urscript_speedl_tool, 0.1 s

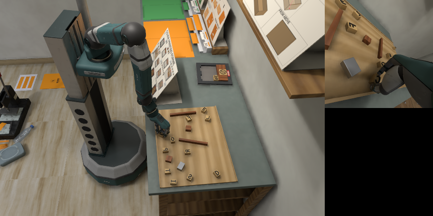R 2 1143 756, -8 99 -13, 84 -1 -54, 14, tips 14 25 125, 15 66 126, 7 44 66. Base. Camera 1172, 0 77 63, 100 0 0

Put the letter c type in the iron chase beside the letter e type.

speedl(in_tool([-0.005, -0.003, -0.003, 0.09, 0.45, 0.75]), a=5)
rq_move(254)
set_thumb([0.000, 0.000, 0.000])
set_index([0.000, 0.000, 0.000])
set_middle([0.000, 0.000, 0.000])
set_base([0.000, 0.000, 0.00])
